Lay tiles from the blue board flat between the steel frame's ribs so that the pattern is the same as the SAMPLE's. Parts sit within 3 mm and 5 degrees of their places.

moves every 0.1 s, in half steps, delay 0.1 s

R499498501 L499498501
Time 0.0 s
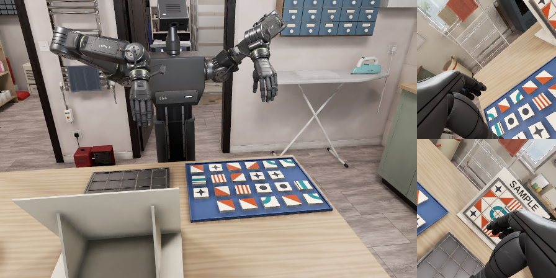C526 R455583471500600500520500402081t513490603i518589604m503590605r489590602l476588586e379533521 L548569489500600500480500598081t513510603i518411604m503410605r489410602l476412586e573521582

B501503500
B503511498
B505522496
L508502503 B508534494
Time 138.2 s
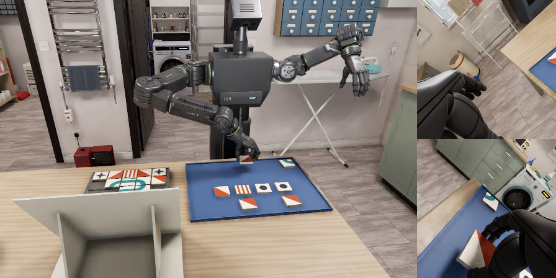C526 R537635496500600500600500507046t512509605i520567606m505567606r492534550l482534545e443573513 L631569504500600500488500599081t513510603i518411604m503410605r489410602l476412586e663540593

R353488433500498503500e425496564
R350492433501496504500
R350494433500496506500
R350498433500496508500t501512499r499501499l500501500
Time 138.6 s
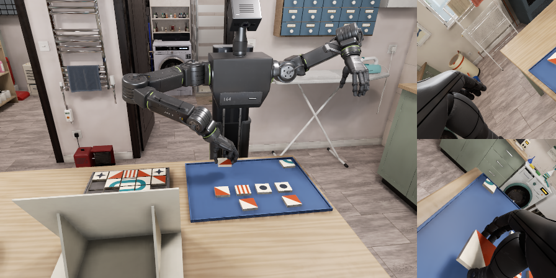C526 R514634485498600500600502509046t513509604i520567606m505567606r492535548l482534543e432573523 L631569504500600500488500599081t513510603i518411604m503410605r489410602l476412586e663540593

R350500430499498510500
R348502431499498510500
R348502431499498510500e487498516
R351504434499498510500e497496503
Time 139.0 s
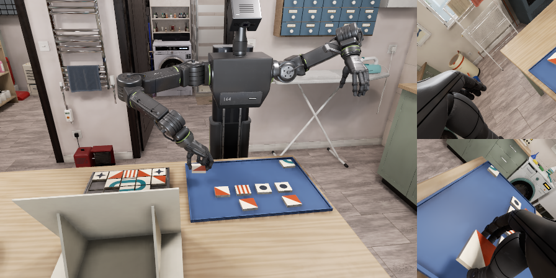C526 R493634475495600500599505510046t513509604i520567606m505567606r491536547l482535543e428574527 L631569504500600500488500599081t513510603i518411604m503410605r489410602l476412586e663540593

R361506438499498513500
R377510445
R402522457499498510500
R429530469
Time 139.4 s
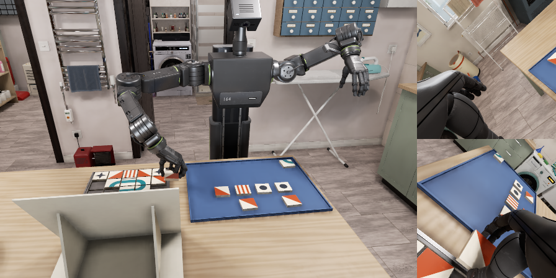C526 R471635465490599499599510511046t513509604i520567606m505567606r491536547l482535543e428574528 L631569504500600500488500599081t513510603i518411604m503410605r489410602l476412586e663540593

R459526482499500507500
hold
hold
R499500501499500501500
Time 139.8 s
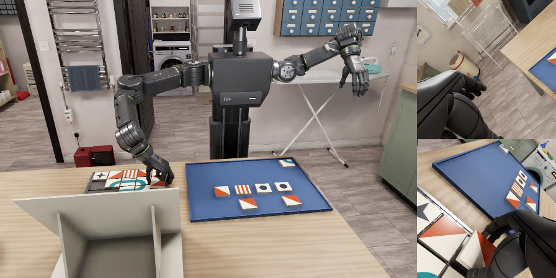C526 R461639460487599499598513511046t513509604i520567606m505567606r491536547l482535543e429576526 L631569504500600500488500599081t513510603i518411604m503410605r489410602l476412586e663540593

hold
hold
R501512501500498500500
R501524501
R501528501499498499500
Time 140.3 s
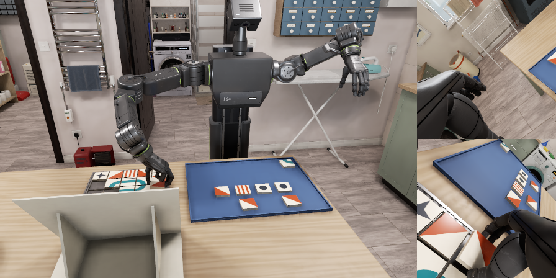C526 R461639460486599498598514512046t513509604i520567606m505567606r491536547l482535543e429576525 L631569504500600500488500599081t513510603i518411604m503410605r489410602l476412586e663540593

R501522501
hold
hold
hold
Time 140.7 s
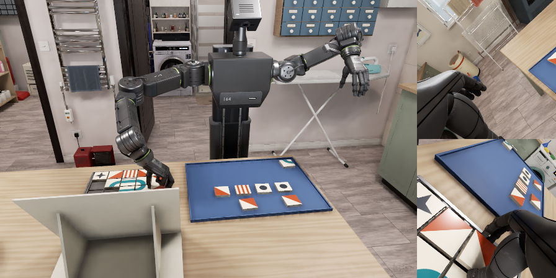C526 R462643460487599498598513512046t513509604i520567606m505567605r491536547l482535543e430578525 L631569504500600500488500599081t513510603i518411604m503410605r489410602l476412586e663540593

hold
R500504503t499510499i500496499m500495499
Rt500503500i500499500m500498500
Rt500499500i500501500m500501500
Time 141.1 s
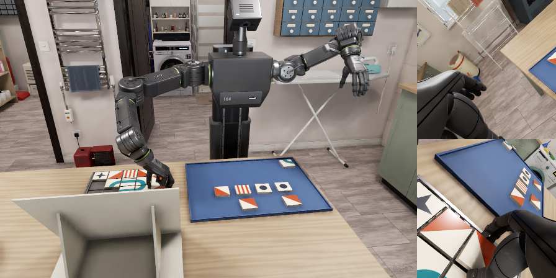C526 R462643460487599498598513512046t513508604i520567605m505566605r491536547l482535543e430578525 L631569504500600500488500599081t513510603i518411604m503410605r489410602l476412586e663540593

R499502501t500499500i500502500m500502500
R499494501t500499500i500503500m500503501
R503482500t500499500i500503500m500504501
R520464497t500495500i500507500m500508501r500500501l500499501
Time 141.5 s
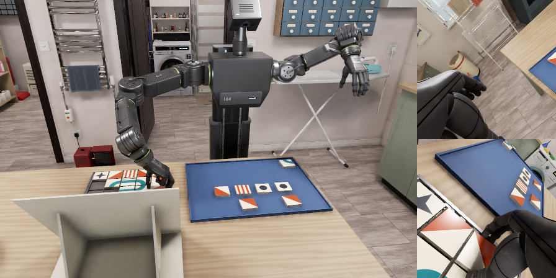C526 R462643460487599498598513512050t513506604i520569605m505568605r491536547l482535543e430578525 L631569504500600500488500599081t513510603i518411604m503410605r489410602l476412586e663540593

R541450493501500499500t500492500i500510500m500510500r500498503l500500502
R572452484503498494500t500494500r500499505l500499503e525482472
R599462477503498492500r500499503l501498505e539486457
R623474470503498489500r500500502e554494446
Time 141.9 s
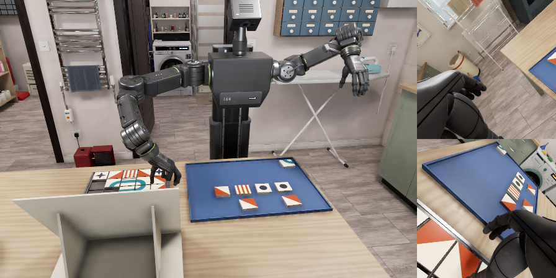C526 R471636458489599499599511513067t513499604i520579606m505578605r491534551l482534546e433575522 L631569504500600500488500599081t513510603i518411604m503410605r489410602l476412586e663540593

R637484467500498489500r500500502l500500502e562500443
R644490465500498489500l500500501
R646494467500498489500r500500502l500500501
R648498467501498490500r500500502
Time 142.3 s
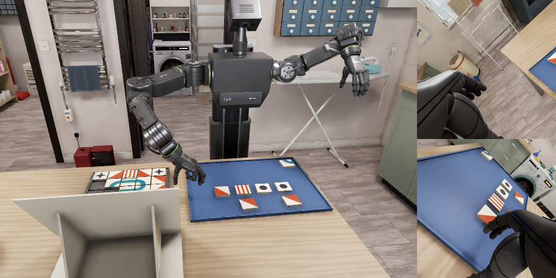C526 R491634453494600499599506514068t513499604i520579606m505579605r491534553l482533548e440575515 L631569504500600500488500599081t513510603i518411604m503410605r489410602l476412586e663540593

R648500467500498492500e599514443
R650502465500498494500r500500502l501500501e613512443
R647506465500498494500e620512453
R637510470e621516460
